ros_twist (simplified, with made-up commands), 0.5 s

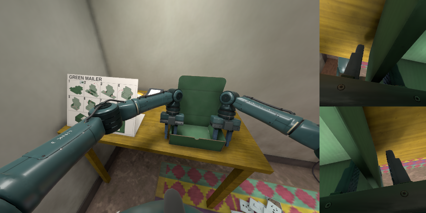R 452 -243 817, -43 5 -90, -9 -100 -1, 44. L 470 -9 807, -43 4 -90, -8 -100 0, 30. Base. Camera 116 9 1244, 81 8 -58, 10 -100 0

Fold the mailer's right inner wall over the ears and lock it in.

right_twist: {linear: {x: 0.000, y: 0.000, z: -0.005}, angular: {x: 0.01, y: 0.01, z: 0.00}}
right_gripper: {position: 0.000}
left_twist: {linear: {x: 0.032, y: -0.002, z: 0.132}, angular: {x: -0.05, y: -0.68, z: 0.00}}
left_gripper: {position: 0.030}
cmd_vel: {linear: {x: 0.000, y: 0.000}, angular: {z: 0.000}}
